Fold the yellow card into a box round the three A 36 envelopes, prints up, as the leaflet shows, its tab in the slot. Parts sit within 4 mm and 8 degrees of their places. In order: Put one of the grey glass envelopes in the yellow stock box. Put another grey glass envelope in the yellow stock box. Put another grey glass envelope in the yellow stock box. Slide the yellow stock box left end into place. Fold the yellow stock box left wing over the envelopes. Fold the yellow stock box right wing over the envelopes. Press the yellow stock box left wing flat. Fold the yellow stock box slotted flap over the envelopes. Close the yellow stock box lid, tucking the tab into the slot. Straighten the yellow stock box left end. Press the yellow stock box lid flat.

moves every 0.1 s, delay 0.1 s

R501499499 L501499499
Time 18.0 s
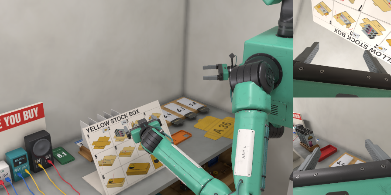C524 R578656697401507513512485598110e647696609 L493663562475515596408528471110e570672444

R501497499 L501496499
R501490499e500491501 L501490499e500491501
R501482499e500482500 L501482499e500482501
R501476499e500478501 L501476499e499478501
R501474498e501479502 L501474498e498478501
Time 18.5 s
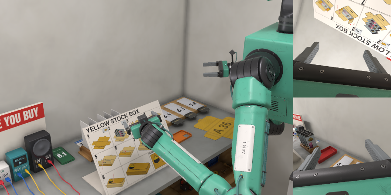C524 R578647697401507513512485598110e647690610 L493654562475515596408528471110e569666443

R501476499e501479502 L501476499e498479501
R501480499e500480500 L501479499e500480501
R501485499e499480498 L501484499e502482500
R501492499e498486497 L501492499e503489500
hold
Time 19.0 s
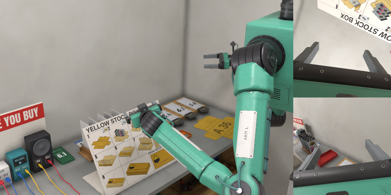C524 R578639697401507513512485598110e647679609 L493646562475515596408528471110e570656444

L501499499
hold
hold
R498505499505499490500 L501498499500500500495
R495512499511498478500 L500497499
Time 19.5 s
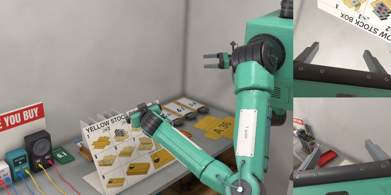C524 R577641697401509513511479597110e649680609 L493646562475515596408528471105e569656444

R493519498517496467500 L499495500
R492523497520494459500 L499493501
R491525497522492456500 L499491502
R491525496522490456500 L498490503
R492525494521488457500e527499483 L496488503
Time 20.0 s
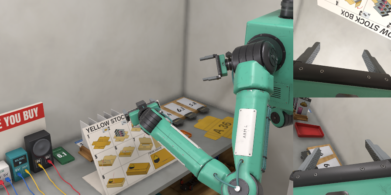C524 R574653693405527516485417553110e665680611 L491643563475516596408528471105e566655443

R492523493520486457500 L496486504
R492523493520485457500 L496485504
R494522493520483458500 L495484504
R494521492519481458500 L495482505
R495521491518480458500 L495482506
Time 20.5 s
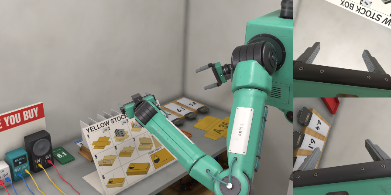C524 R572666687413545519451419468110e684677619 L487635563475516596408528471105e559653443

R495520490518479459500 L494481506
R495519489517477460500 L494480505
R495518489516476461500 L494480505
R496517489515476462500e536483508 L494480506
R502500499500500500500 L505503497
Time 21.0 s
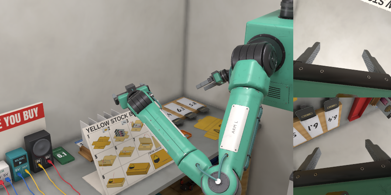C524 R573673682419555522452460422110e696672629 L481625562475516596408528471105e550649443

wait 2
R502499499
hold
R502499499500500500500
R502500499501499499500
R501501499502498497500e498501500
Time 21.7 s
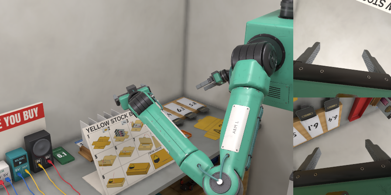C524 R573673682419555522452461421110e696672629 L483628562475516596408528471105e554650443

R502503497503496494500e496502499
R500504496504494491500e493503498 L503498499
R498505495506492488500e492503497
R496507495507490485500e492503496
R496508494508488482500e491503496
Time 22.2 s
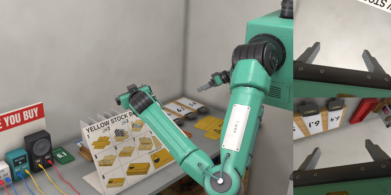C524 R573676681421556523460479411110e695673625 L484628563475516596408528471105e554650443

R496509493509486479500e489503495
R496510491509485477500e488504493
R496510491510483476500e487504493
R495509491510482475500e487504493
R495510491510481474500e486503493
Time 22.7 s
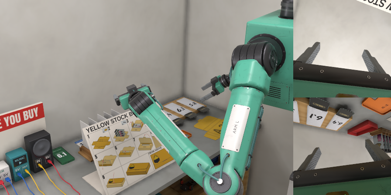C524 R574682676426562526491529405110e693675618 L483628563475516596408528471105e554650443

R495510490510480473500e485503492
R495509490510479473500e485503492
R496509490509479473500e485503493
R496509490508479473500e485503493
R496507491508479474500e486502493
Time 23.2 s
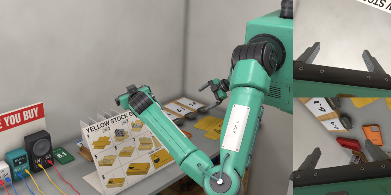C524 R575687671432567529533564430110e690676609 L483628563475516596408528471105e554650443

R496506491507480476500e486502493
R496506491506481478500e487502493
R497506492505482479500e488501494
R498505493505484481500e489501494
R499504493504486484500e490501495
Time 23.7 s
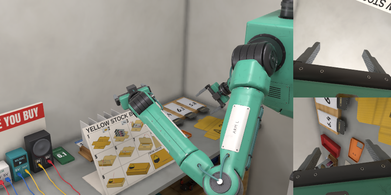C524 R576691666438571532567570476110e688677602 L483628563475516596408528471105e553650443

R499503494503488486500e492501496
R499502495502490489500e493500497
R499501496502493492500e495500498
R500500498501495495500e497500499
hold
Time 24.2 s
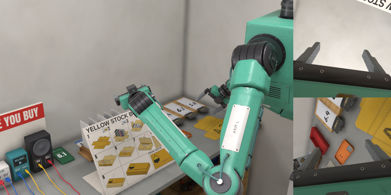C524 R576692663441573534578562502110e686677599 L483628563475516596408528471105e553650443

R501500499500500499500
hold
R501499499
hold
hold
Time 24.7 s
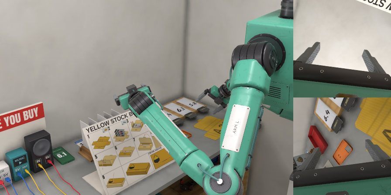C524 R576692663441573534579561503110e686677599 L483628563475516596408528471105e554650443

hold
R503499499
hold
hold
hold
L496484505
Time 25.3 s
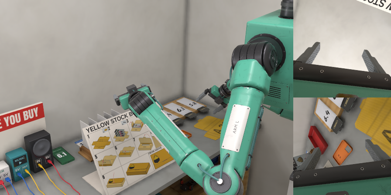C524 R577692663441573534579561503110e686677599 L483628563475516596408528471105e554650443

L490469511
L487462514
L487461514
L489465511
L493473508
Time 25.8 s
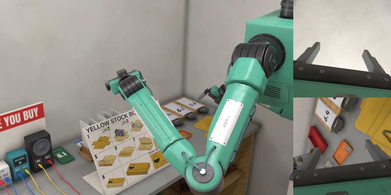C524 R577692663441573534579561503110e686677599 L473610563475516596408528472105e538642444

L497484504
hold
hold
hold
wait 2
L503499498
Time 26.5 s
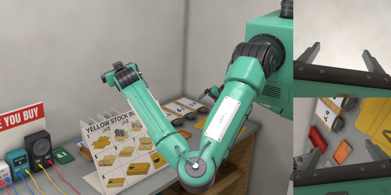C524 R577692663441573534579561503110e686677599 L472606563475516596408528471105e535640444

L503498498
hold
hold
hold
B500501497
B499505489
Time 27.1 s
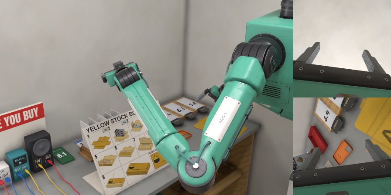C524 R577692664441573535579561503110e687677599 L472606564475516596408528472105e534640445

B497511477
B496517464
B495523453
B494527445
B494530437
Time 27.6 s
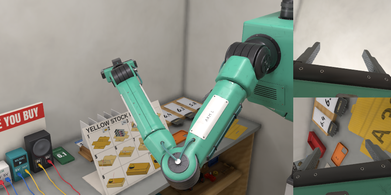C524 R589692662446573541579562493110e689677581 L472606577487516598405528483105e516640451

B494533430
B493535426
B493536425
B493536425
B493535427
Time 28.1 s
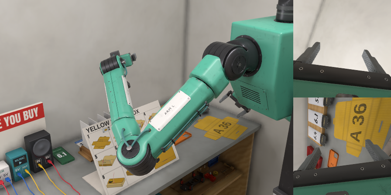C524 R612692655459573555574561472110e687677549 L476606604514516598404528510105e484640472

B493532431
B494529438
B495526446
B496521456
B496516467
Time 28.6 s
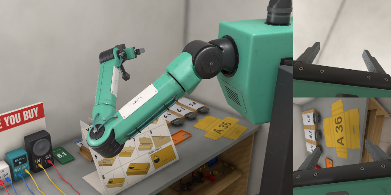C524 R630692643474573563565561455110e679677524 L486606626537516591410528532105e464640495

B497510479
B499504490
hold
L503499500
hold
